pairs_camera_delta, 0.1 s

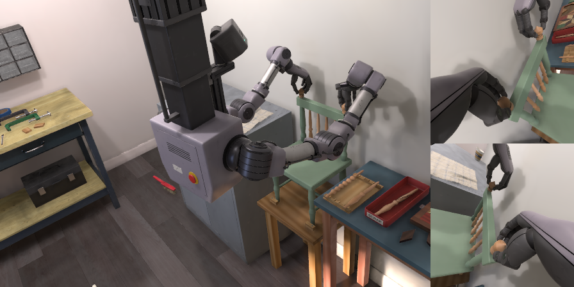R 557 -160 1620, 17 83 53, -8 -53 85, 21, tips 16 28 124, 22 65 125, 5 64 125, -12 58 122, -31 59 110. L 412 -251 1807, 16 83 54, -99 13 9, 21, tips 15 -29 124, 22 -65 125, 5 -65 125, -12 -60 122, -31 -61 109. Base. Camera 1110, -16 -83 -53

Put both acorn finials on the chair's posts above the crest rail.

R: position x=+0 y=+2 z=+2 rotation rx=+2.9 ry=+12.6 rz=+8.6 grip=-15 thumb thumb_x=+2 thumb_y=+23 thumb_z=-8 index index_x=-1 index_y=-12 index_z=-4 middle middle_x=+0 middle_y=-9 middle_z=-4 ring ring_x=+0 ring_y=+0 ring_z=+0 little little_x=-1 little_y=+1 little_z=+0 | L: position x=+0 y=+2 z=+1 rotation rx=+2.2 ry=+13.4 rz=+8.2 grip=-15 thumb thumb_x=+4 thumb_y=-30 thumb_z=-12 index index_x=-1 index_y=+17 index_z=-5 middle middle_x=+0 middle_y=+9 middle_z=-3 ring ring_x=+0 ring_y=+0 ring_z=+0 little little_x=+0 little_y=+0 little_z=+0 | base forward=+0 left=+0 turn_left=+0.0
